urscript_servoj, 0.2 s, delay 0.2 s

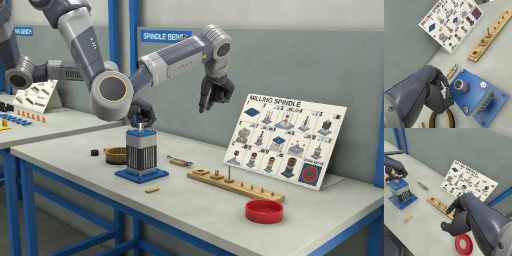R joints 77 40 -55 88 68 -84 -21, 465 -349 1153, -8 33 -94, 96 26 1, 12, tips 15 28 125, 15 66 125, 6 44 74, -10 40 66, -21 39 60. L joints 26 36 -74 76 18 -53 28, 542 34 1011, 1 -1 -100, -94 35 -1, 0, tips 17 -35 106, 18 -58 108, 6 -43 74, -10 -40 66, -22 -39 60. Torso joints 842. Base. Camera -478 -1222 1382, 70 68 -22, 70 -71 1
servoj([1.3491, 0.6982, -0.9676, 1.5368, 1.1823, -1.4694, -0.3597]) # right
rq_move(224) # right
set_thumb([0.015, 0.028, 0.125]) # right
set_index([0.015, 0.066, 0.125]) # right
set_middle([0.006, 0.044, 0.074]) # right
set_ring([-0.010, 0.040, 0.066]) # right
set_little([-0.021, 0.039, 0.060]) # right
servoj([0.4572, 0.6230, -1.2976, 1.3229, 0.3059, -0.9266, 0.4963]) # left
rq_move(255) # left
set_thumb([0.017, -0.035, 0.106]) # left
set_index([0.018, -0.058, 0.108]) # left
set_middle([0.006, -0.043, 0.074]) # left
set_ring([-0.010, -0.040, 0.066]) # left
set_little([-0.022, -0.039, 0.060]) # left
set_torso([0.842])
set_base([0.000, 0.000, 0.0000])

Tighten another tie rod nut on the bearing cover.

servoj([1.3497, 0.6972, -0.9685, 1.5402, 1.1808, -1.4696, -0.3575]) # right
rq_move(226) # right
set_middle([0.006, 0.044, 0.075]) # right
set_little([-0.021, 0.039, 0.059]) # right
servoj([0.2151, 0.5672, -1.1246, 1.2822, -0.0644, -1.2199, 1.1077]) # left
set_thumb([0.018, -0.037, 0.105]) # left
set_index([0.019, -0.053, 0.106]) # left
set_middle([0.006, -0.043, 0.072]) # left
set_ring([-0.010, -0.040, 0.063]) # left
set_little([-0.021, -0.039, 0.058]) # left
set_base([0.000, 0.000, 0.0001])
